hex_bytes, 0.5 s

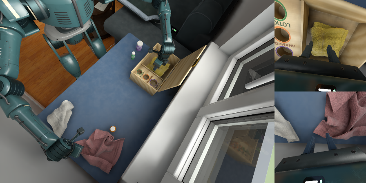R -197 759 -51, 0 100 -1, 93 -1 -37, 36. L 270 758 464, 4 100 6, 60 -7 80, 47. Base. Camera 1576, 16 93 33, 99 -17 0

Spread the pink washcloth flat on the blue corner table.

800800800800800800AB28C279D4C68857E4964924800800800
